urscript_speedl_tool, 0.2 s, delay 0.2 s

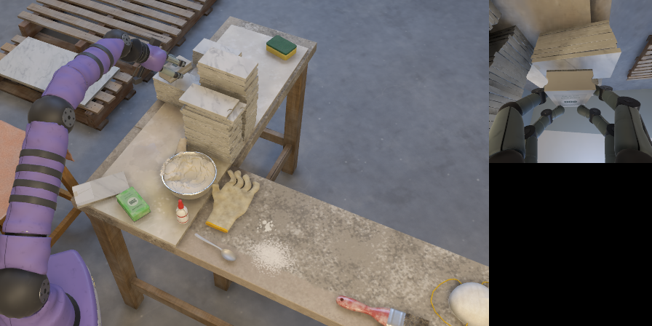R -223 1088 1273, 49 72 49, -75 6 66, 50, tips 19 -33 147, 18 33 147, -18 18 144, -18 -18 144. Camera 1245, -1 78 63, 100 1 0

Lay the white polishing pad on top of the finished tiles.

speedl(in_tool([0.001, 0.001, 0.006, 0.00, 0.00, 0.00]), a=5)
rq_move(185)
set_thumb([0.000, -0.009, 0.004])
set_index([0.000, 0.013, 0.009])
set_middle([0.000, 0.019, 0.008])
set_ring([0.000, -0.019, 0.008])
